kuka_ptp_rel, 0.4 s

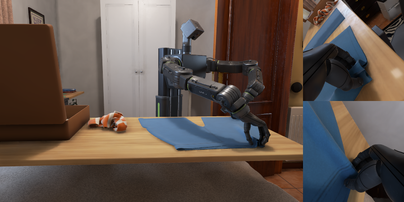R joints 75 34 -81 28 115 -50 -75, 705 -362 814, 21 -15 -97, 64 76 2, 20, tips 12 23 104, 18 55 105, 3 56 105, -10 55 102, -23 57 92. L joints 89 20 -111 85 131 -55 -80, 447 -14 813, 0 -1 -100, 56 83 -1, 20, tips 13 -23 105, 18 -56 105, 3 -56 105, -11 -55 102, -23 -57 92. Torso joints 645. Base. Camera 1017 -1152 1090, -75 64 -15, 65 76 0

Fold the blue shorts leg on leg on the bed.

R: PTP_REL {A1 -0.01, A2 0.40, A3 -0.12, A4 0.78, A5 -0.13, A6 0.19, A7 0.42}
R: GRIP(0.0)
R: SET_thumb({thumb_x 3.4, thumb_y 27.7, thumb_z -13.6})
R: SET_index({index_x -0.6, index_y -16.7, index_z -6.4})
R: SET_middle({middle_x 0.0, middle_y -9.0, middle_z -3.7})
R: SET_ring({ring_x 0.0, ring_y -2.4, ring_z 0.0})
R: SET_little({little_x 0.0, little_y -1.0, little_z 0.0})
L: PTP_REL {A1 0.05, A2 0.04, A3 -0.03, A4 0.15, A5 -0.04, A6 0.08, A7 0.08}
L: GRIP(0.0)
L: SET_thumb({thumb_x 3.3, thumb_y -26.5, thumb_z -13.1})
L: SET_index({index_x -0.9, index_y 15.1, index_z -5.6})
L: SET_middle({middle_x 1.0, middle_y 9.4, middle_z -3.3})
L: SET_ring({ring_x 0.0, ring_y 1.9, ring_z 0.0})
L: SET_little({little_x -0.1, little_y 2.8, little_z 0.1})
